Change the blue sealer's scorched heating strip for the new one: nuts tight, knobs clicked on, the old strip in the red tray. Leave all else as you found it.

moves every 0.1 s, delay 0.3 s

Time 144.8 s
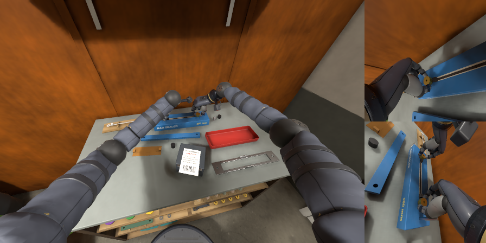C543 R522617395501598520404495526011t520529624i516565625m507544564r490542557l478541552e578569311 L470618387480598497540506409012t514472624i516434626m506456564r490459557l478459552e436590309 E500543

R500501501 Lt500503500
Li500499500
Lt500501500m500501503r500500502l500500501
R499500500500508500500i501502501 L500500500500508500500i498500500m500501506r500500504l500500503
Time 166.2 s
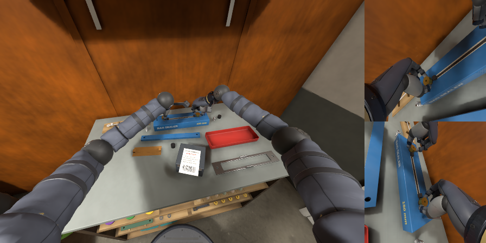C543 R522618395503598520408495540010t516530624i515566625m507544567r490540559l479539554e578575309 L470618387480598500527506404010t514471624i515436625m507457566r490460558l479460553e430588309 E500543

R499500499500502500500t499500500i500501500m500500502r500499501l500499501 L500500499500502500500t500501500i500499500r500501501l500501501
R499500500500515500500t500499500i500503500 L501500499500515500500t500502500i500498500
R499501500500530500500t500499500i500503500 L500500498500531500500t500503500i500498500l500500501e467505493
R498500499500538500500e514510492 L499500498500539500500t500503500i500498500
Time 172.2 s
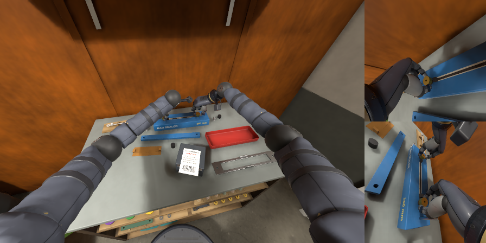C543 R522617395500598520404495526011t517529624i515566625m506543564r490541557l479541552e576575310 L470617387480598497541506409011t514471624i515434626m507456564r490459557l478459551e433586310 E500543

R498501499500535500500t500499500e517509491 L499500498500535500500t501504500i501497500
R498500499501540500500t500499500i500501500e509512493 L499500498500540500500
R498499501501541500500 L499500498500541500500i500498500m500500503r500500502l500500502
R499499502500543500500 L499499499500543499500m500500505r500500504l500500503
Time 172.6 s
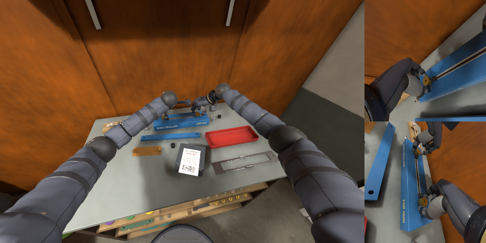C543 R521618395506598518415496553014t516527624i515569625m506543566r491540558l478539553e580577307 L470617387480598503512505401015t514474624i515431626m507456566r490459558l478459553e423587308 E500543

R499500502500546500500t500499500m500500502r500500502l501500502 L498500499500546499500i499500499m500500506r500501503l501502505
R499499502500547500500t499498500m500500505l500500503 L498500499500547499500m500500505r500500502
R499499502500547500500t499500500m500500508r499500505l500500503 L498500499500546499500t500499500i500502500r500500505l500501503
R500499501500535499500t499504500i500496500r499501506l500500505 L498498500501534499500t500495500i500505500l500500502
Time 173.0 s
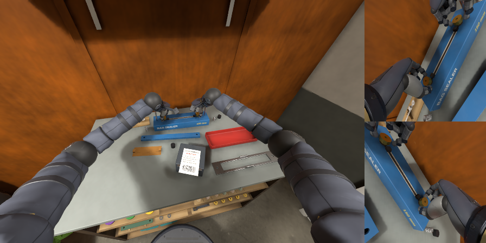C543 R522618395516598511464495593015t516526624i515569625m506543567r491540559l479539553e577579308 L470618387485598514450505414018t515476624i515430626m507456571r490459561l478460556e409587304 E500543

R500500500500516499500
Rt500504500i500496500 Lt500495500i500506500
R501500499500499500500t500499500i500499500 Lt500497499i500504499
R501500499500488500500t500506499i500492498m500500498r500500499l500500499 L501500500499489500500t501490497i502510497m500500498r500500498l500500498e502505499
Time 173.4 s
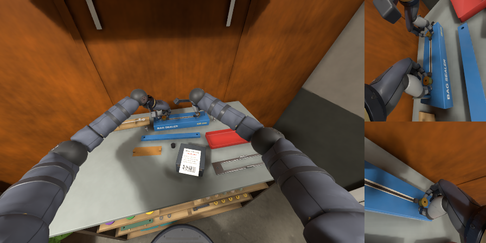C543 R522617395519598503511495599012t515528624i515567625m506543574r490540565l479539559e566579311 L470617387494598519416505446013t515473625i515432626m507456574r490460566l479461559e406585303 E500543

R501501499500470500500t501512497i502486496m500500497r500500497l500500497e529501494 L501500501499471500500t501484495i502516495m500500497r500500497l501500497
R501500498500458500500t501516495i502483495m500500497l501500497 L502500500500458500500t501483495i502517495m500500497
R502500497500454500500m500500497r500500497 L502499500500454500500t502484495m500500497r500500497l501499497
R501500498500454500500t500516495i502483495m500500497r500500497l501501498 L501499501500454500500t504484495m500500497r500500497
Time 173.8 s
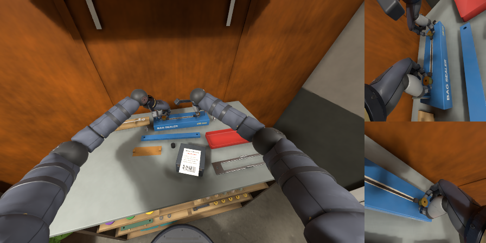C543 R522617395519598507491495599010t515529624i515566625m506543573r490540565l478539558e571579310 L470617387490598517428505431011t514471624i515434625m507456572r490459564l479461558e407586303 E500543

R501500499500456501500t500515496m500500497l501500498 L501499501500456500500m500500497l500500498
R502500499500459501500i503483495m500500497r500500497l500500498e505493501 L501499501500459501500m500500497r499500497l500500498
R502500500500460500500 L501499501500460501500
R502500500500461500500m500500497r500501497l500500498 L500499501500460501500m500500497r500499497l500499498
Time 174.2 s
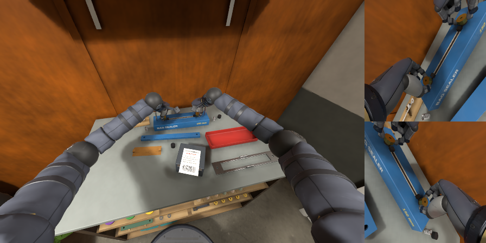C543 R521617395511598517431496572009t515530624i515566625m506543569r490540561l479540555e581578307 L470617387482598507487505401010t514471624i515435625m507456568r491460561l479460555e417588306 E500543

R501500499500472501500 L500499500500472500500
Rt500514496i502485496m500500498 L501500500500488500500t502486496i502515495
R499500499500497500500t500506498i501493498m500501500 Lt501494499i501507499
Rt500499500i501500500m500500502r500499501l500500501 L500499499t501500500i500499500m500500501r500501501l500500501
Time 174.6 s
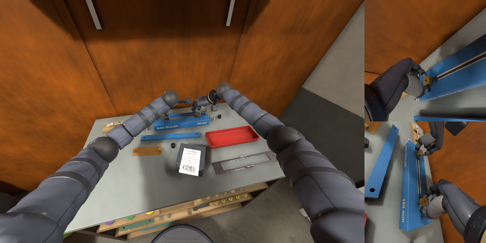C543 R522617395501598520404495528010t516530624i515565625m506543566r490541558l479540553e576576309 L470617387481598498539505408010t515471624i515435625m507456565r490459558l479459552e431587310 E500543

Rt500498500i500502500m500500502 L500500499499501501500t500502500i500498500
Rt500498500i500503500 Lt500503500i500498500
Rt500498500i500503500 Lm500500501
Ri500503500 Li500499500
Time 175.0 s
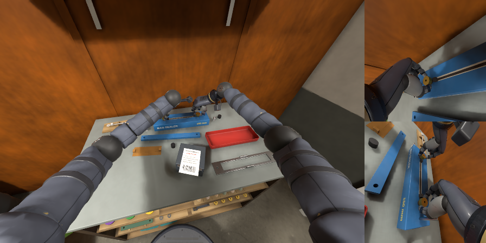C543 R522617395500598520404495526013t516528624i515567625m506544566r490540558l479540553e575576309 L470617387480598497540505409013t515472624i515432626m507456565r490460558l478459553e433586310 E500543

R500500500500501499500
R500500500500513499500t500499500 L500499500500512500500
R500500500500529500500 L500499499500529500500t500501500m500500504r500500503l500500502
R498500500500537500500t500499500m500500501r500500501l500500501 L499500498500538499500m500500505r500500504l500500503
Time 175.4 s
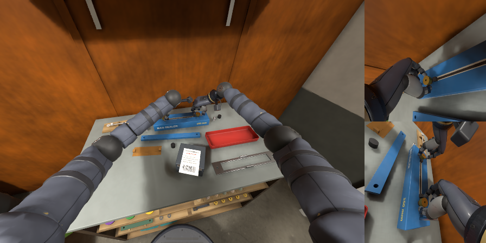C543 R522617395500598520404495526016t516526624i515569625m506544567r490540559l478540554e576576309 L470617387480598497540505409016t514474624i515431626m507456566r490460559l478459553e433586310 E500543

R497499500500539500500t500499500i500499500m500500504r500500503l500500502 L499500497500540499500t501502500m499500506r500500504e461503489
R498499500500541501500t500499500m500500505r500500504l501499503e498503500 L499500498500540500500m499501503r499499503
R499500501500544501500m500500505r500500504l501499503 L499500499500543500500m500500502r500500502l500500502
R499500502500546500500t500499500m500500502r500501503 L499500499500546499500m500500502r500500502
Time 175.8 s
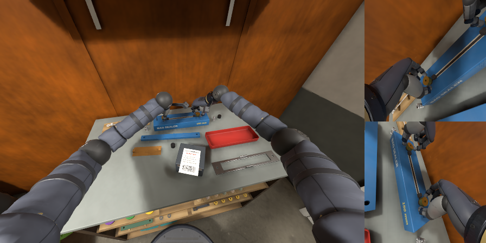C543 R522617395510598517427496569017t515525624i515570625m506544568r490540560l478540555e581576307 L470617387481598506491505400017t514475624i515430626m507456571r491460562l478459556e419588307 E500543

R498500502500547499500m500500502r500500502l500500502 L498500499500547499500r500500502
R498499502501545499500t500503500i500497500r500500502l500500502 L498499500500544499500t500498501i500504500l501502502
R500499501501529499500t500504500i500496500 L499499500501529498500t500496501i500506500r500500501
R501500500500511500500t500504500i500496500 Lt500496500i500506500
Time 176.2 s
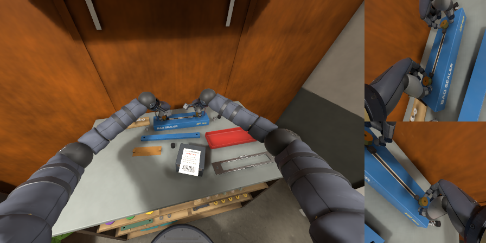C543 R521618395518598507485496599017t515524624i515570625m507543573r491540564l479539558e573578310 L470618387488598516432504427018t515476624i515430626m506457574r490460565l478459558e407587303 E500543

Rt500504500i499500500 Lt500494500i501506500
R501500499499498500500t500502499i500497499 L501500500499497500500t500497500i500501500
R500500499499483499500t500508498i501490497m500500498r499500498l500501499 L501500500499483500500t501493498i501508498r500500499
R501500499500466500500t500513496i503483495m500500497r500500497l501500497e532500493 L501500500500466501500t501487496i502514495m500500497r500500497l500499498
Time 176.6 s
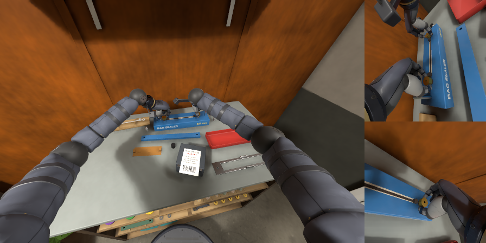C543 R521617395519598503511495599013t516528624i515568626m507543574r491540566l479539559e566578311 L470617387494598519416506447012t515473625i515435626m506457574r490460566l479461559e406585303 E500543

R502500497500456501500t500515496i503483495m500500497r500500497l501500497 L502500500500456501500t502482494i503519493l501500497
R502500497500453501500m500500497r500500497l501500497 L502500501500453500500m500500497r500500497l501500497
R501500498500455500500m500500497r500500497 L501499501500455500500i503518494m500500497r500500497l501500498
R501500498500458500500t501514496m500500497r500500497l500500498e511495498 L501499500500458500500t504483495m500500497r500500497l500500498
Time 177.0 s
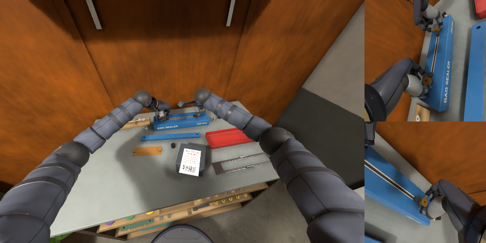C543 R521618395517598510469495595010t516529624i516566625m507543571r490540563l479539557e576578308 L470618387486598514445505417010t514471624i515436625m506457572r490460564l479461557e408587303 E500543

R502500499500459501500m500500497r500500497l500500498 L501499501500459500500m500500497r500500497l500500498
R502500499500460501500 L501499501500459501500
R501500499500463500500m500500497r500501498l500501498 L501499500500463501500m500500497r500499497l500499498
R501500499500476500500 L501499499500477501500
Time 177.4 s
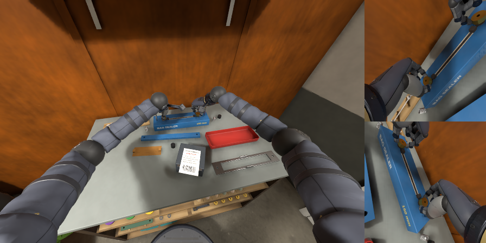C543 R522617395508598518418496558010t515529624i515566625m507544567r490540559l479539554e581576307 L470617387482598504506505400010t514471624i516436625m506457568r490460560l479461554e422588307 E500543

Rt501511497i501488497 Lt502487497i501513496
R499500499500499500500t500504499i501496499m500500501l500500501 Lt501496499i500505499m500500501r500501501l500501501
R499500499500503500500t500499500i501501500m500500502r500499501l500499501 L500499499499503500500t500501500i500499500m500500502
R499500500500517500500t500498500i501502500 L500500499499517500500t500503500i501499500e481501497
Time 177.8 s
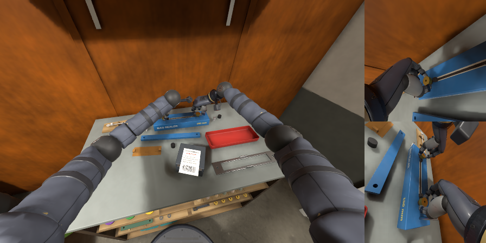C543 R522617395500598520403495526010t515529624i515566625m507544564r491541558l479540552e576575309 L470617387480598498541506409010t515471624i516435625m507456565r491459558l479460553e432586310 E500543

R499500500500532500500i500502500 L500500498500532500500t500504500i501498500
R499500499500538500500 L499500497500539500500t500504500i500497500
R498499500500539500500i500501500 L499500498500540500500
R498499501500541500500 L499499499500540500500t500501500
